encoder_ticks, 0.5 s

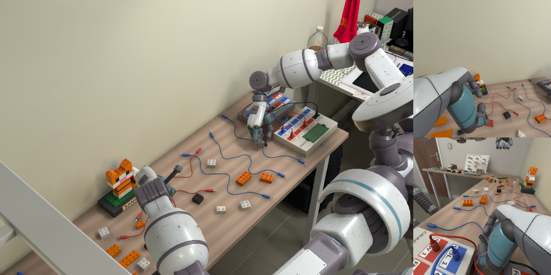R joints 122 41 -123 77 -31 70 108, 679 -210 12, -45 -1 -89, -4 100 1, 14, tips 24 34 133, 26 83 135, 9 54 93. L joints 86 91 -52 115 107 -46 31, 638 400 277, 1 -58 -82, -100 0 -1, 6, tips 24 -39 133, 26 -78 135, 8 -54 92. Torso joints 422. Camera -244 1157 1560, 50 -54 -68, -74 -67 -1
3435,2517,653,2928,1695,2846,3281,14,24,34,133,26,83,135,9,54,93,3024,3084,1452,3353,3261,1522,2398,6,24,-39,133,26,-78,135,8,-54,92,422

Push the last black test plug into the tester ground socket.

3425,2513,653,2923,1693,2844,3273,14,24,34,133,25,83,135,9,54,92,3024,3084,1452,3354,3261,1522,2398,6,24,-40,133,26,-77,135,8,-54,93,422
